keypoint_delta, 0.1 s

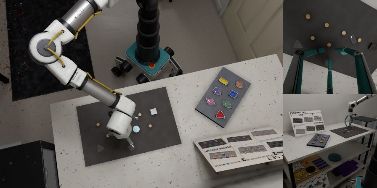R -91 1183 169, 0 100 0, 99 0 11, 42, tips 0 -27 199, 24 14 200, -24 13 199. Base. Camera 1242, -1 95 31, 100 1 0

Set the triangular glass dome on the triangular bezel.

R436503469500500502501500496t500500500i500500500m500500501 B500500500
